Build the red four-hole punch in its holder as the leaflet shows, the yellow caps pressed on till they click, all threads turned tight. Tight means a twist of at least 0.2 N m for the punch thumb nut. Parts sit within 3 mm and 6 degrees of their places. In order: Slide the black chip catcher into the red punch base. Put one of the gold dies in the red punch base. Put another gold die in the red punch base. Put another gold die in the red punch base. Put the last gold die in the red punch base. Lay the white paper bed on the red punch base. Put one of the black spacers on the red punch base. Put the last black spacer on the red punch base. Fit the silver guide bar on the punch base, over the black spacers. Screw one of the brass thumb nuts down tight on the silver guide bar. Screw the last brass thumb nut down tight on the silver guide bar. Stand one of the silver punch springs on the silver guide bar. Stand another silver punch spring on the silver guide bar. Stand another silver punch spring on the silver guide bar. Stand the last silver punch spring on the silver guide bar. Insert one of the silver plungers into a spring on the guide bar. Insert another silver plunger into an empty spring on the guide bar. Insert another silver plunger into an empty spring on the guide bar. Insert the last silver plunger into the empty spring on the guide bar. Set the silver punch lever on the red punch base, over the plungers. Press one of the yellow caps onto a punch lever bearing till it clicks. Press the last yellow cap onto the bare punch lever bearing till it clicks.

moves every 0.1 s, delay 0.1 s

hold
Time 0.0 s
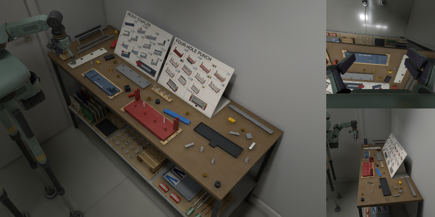C547 R364746575500600500424500564120e278710562

Re501505504
Re503513510
hold
hold
hold
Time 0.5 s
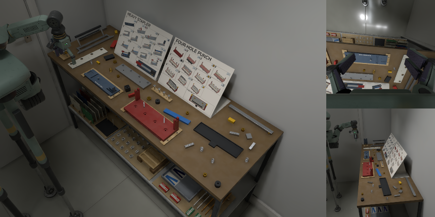C547 R364746575500600500424500564120e279713565

hold
B500498500
B500495500
B501491499
B501488499
B501486499
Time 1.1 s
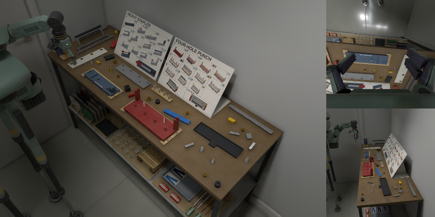C547 R366746574500600500424500565120e281713564

B501483498
B501480498
B501477498
B501475498
B501473497
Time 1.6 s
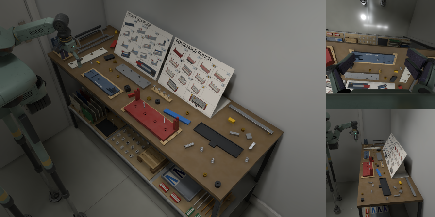C547 R375746568500600500424500565120e290713558

B501470497
B502468497
B502467497
B502464497
B502463497
